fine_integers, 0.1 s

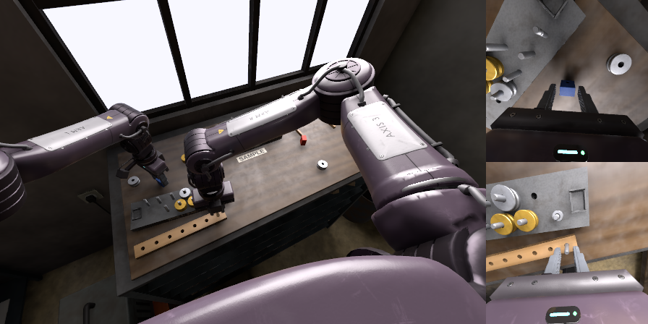R 404 -31 69, 0 0 -100, -5 -100 0, 24. L 601 138 47, 0 0 -100, 79 61 0, 43. Base. Camera 129 -24 658, 58 -20 -79, -32 -95 0
40429,-3084,6929,31387,-862,26,2380,60136,13841,4674,-13900,-28141,64,4326,0,0,0

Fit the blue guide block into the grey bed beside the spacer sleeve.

40491,-3068,6256,31398,-865,42,2380,60142,13904,4024,-13917,-28146,49,4326,8,4,-2
